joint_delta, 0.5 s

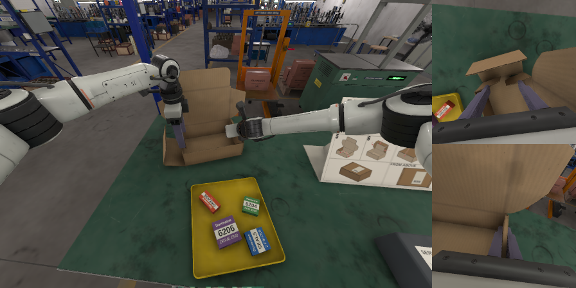R joints 94 20 -123 82 -144 37 89, 690 -75 36, 75 18 -64, 25 -97 2, 10. L joints 90 21 -89 65 -90 90 141, 578 137 89, 1 -1 -100, 99 13 1, 80. Torso joints 337. Base. Head 0 46. Camera 149 0 487, 70 0 -72, 0 -100 0

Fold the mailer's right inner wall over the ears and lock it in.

R462497517501422546566499 L496496499489502501493500 B500500500 E500500
